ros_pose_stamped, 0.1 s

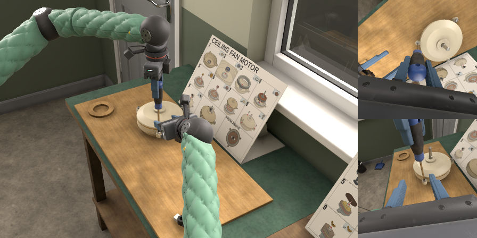R 736 -26 162, 2 91 -41, 100 -3 0, 52. L 752 57 224, 0 0 -100, 70 71 0, 32. Base. Camera 259 -941 936, 40 70 -60, 87 -50 0
right_pose: {position: {x: 0.7360, y: -0.0264, z: 0.1625}, orientation: {x: -0.600, y: -0.586, z: -0.391, w: 0.380}}
right_gripper: {position: 0.0518}
left_pose: {position: {x: 0.7521, y: 0.0567, z: 0.2245}, orientation: {x: -0.381, y: -0.925, z: 0.000, w: 0.001}}
left_gripper: {position: 0.0323}
base: {forward: 0.0000, left: 0.0000, turn_left: 0.000}

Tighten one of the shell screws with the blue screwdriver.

right_pose: {position: {x: 0.7355, y: -0.0263, z: 0.1630}, orientation: {x: -0.600, y: -0.586, z: -0.391, w: 0.380}}
left_pose: {position: {x: 0.7517, y: 0.0570, z: 0.2264}, orientation: {x: -0.171, y: -0.985, z: 0.000, w: 0.001}}
left_gripper: {position: 0.0230}
base: {forward: 0.0001, left: 0.0000, turn_left: 0.000}
